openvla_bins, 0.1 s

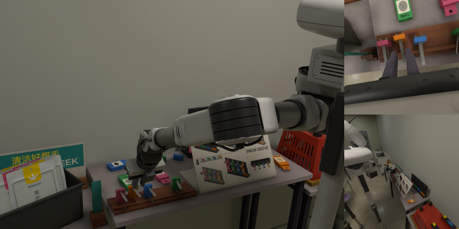R -108 222 1162, -27 66 70, 88 -13 46, 18. Base. Camera 702, 4 -94 -34

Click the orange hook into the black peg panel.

126 133 133 128 128 128 42 128 128 128
